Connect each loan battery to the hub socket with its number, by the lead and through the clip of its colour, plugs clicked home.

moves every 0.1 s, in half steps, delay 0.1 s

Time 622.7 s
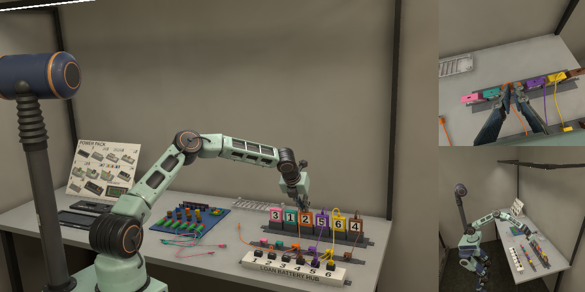C515 R570664638530579553589496455010e469583578

R503508497
R503510497
R503514497
R503516500497500503500
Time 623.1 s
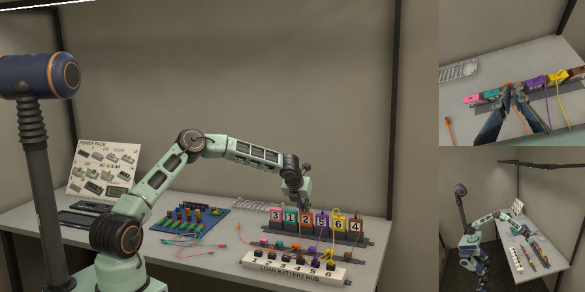C515 R571664637529577557589499455010e470583577

R502518501
hold
hold
hold
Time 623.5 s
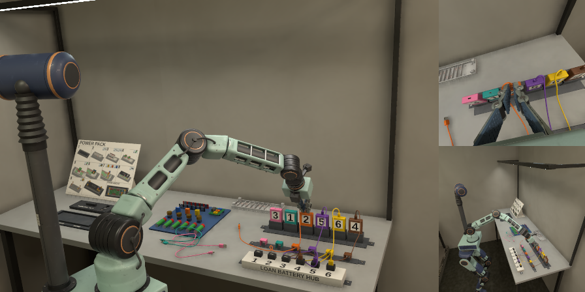C515 R571665637528577557589500455010e471584577

hold
hold
hold
hold
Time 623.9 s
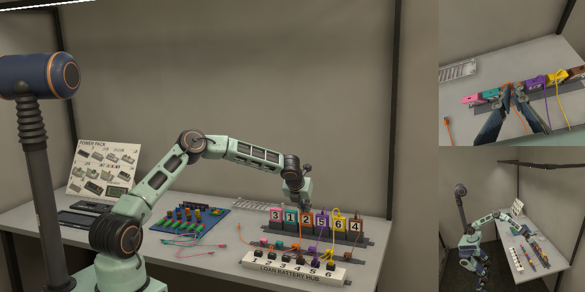C515 R571665637528577557589500455010e471584577

hold
hold
hold
R500520500
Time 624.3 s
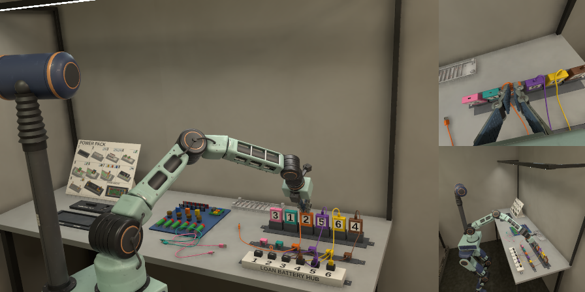C515 R571665637528577557589500455010e471584577

R500524500497500500500
R500528500
R500530500
R502530501
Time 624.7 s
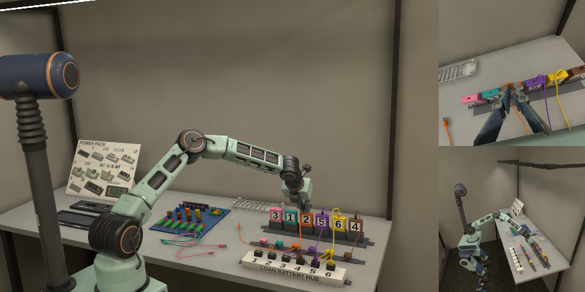C515 R571665637530577557589499455010e471584577

hold
R500518500
R500512500497500503500
R500508500
